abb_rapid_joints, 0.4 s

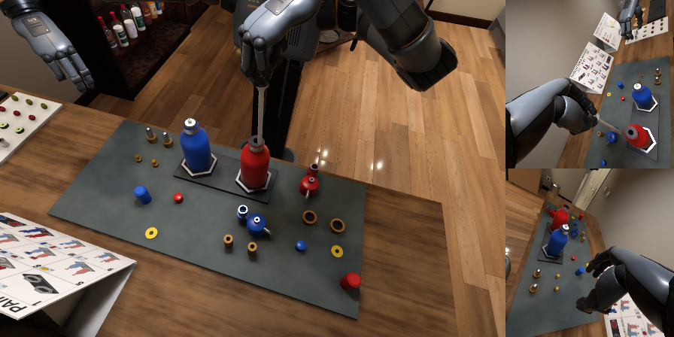R joints 32 81 -1 97 111 -90 -35, 532 -381 308, 0 0 -100, 51 86 0, 54, tips 17 11 124, 27 82 125, 6 82 125, -13 41 66. L joints 76 52 -28 111 84 -96 26, 534 64 427, 2 3 -100, -72 70 1, 0, tips 17 -37 123, 24 -54 124, 6 -54 124, -14 -43 57. Torso joints 720. Base. Camera 910 147 704, -54 -13 -83, -28 96 4
T_ROB_R: MoveAbsJ [31.9,81.4,-1.4,97.2,111.4,-89.8,-34.6], vmax, fine, tool0;
T_ROB_R: g_MoveTo 54.3;
T_ROB_R: Set_thumb [16.7,11.2,123.7];
T_ROB_R: Set_index [26.8,82.1,124.6];
T_ROB_R: Set_middle [5.6,81.8,124.6];
T_ROB_R: Set_ring [-13.2,40.7,66.3];
T_ROB_L: MoveAbsJ [76.0,51.9,-27.9,111.1,84.2,-96.3,25.9], vmax, fine, tool0;
T_ROB_L: g_MoveTo 0.4;
T_ROB_L: Set_thumb [17.0,-37.4,123.2];
T_ROB_L: Set_index [24.1,-54.3,124.3];
T_ROB_L: Set_middle [5.6,-54.1,124.4];
T_ROB_L: Set_ring [-13.6,-43.1,56.9];
Set_torso [720.2];
Set_base [0.0,0.0,0.0];

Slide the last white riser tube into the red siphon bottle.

T_ROB_R: g_MoveTo 54.5;
T_ROB_R: Set_thumb [16.8,10.9,123.6];
T_ROB_R: Set_index [26.8,82.8,124.6];
T_ROB_R: Set_ring [-13.3,40.6,66.4];
T_ROB_L: MoveAbsJ [73.2,53.0,-27.0,117.4,84.5,-96.2,29.9], vmax, fine, tool0;
T_ROB_L: g_MoveTo 0.0;
T_ROB_L: Set_thumb [16.8,-44.2,121.2];
T_ROB_L: Set_index [24.2,-51.7,123.3];
T_ROB_L: Set_middle [5.6,-49.4,122.1];
T_ROB_L: Set_ring [-13.4,-42.8,57.3];
Set_base [0.1,0.0,0.0];
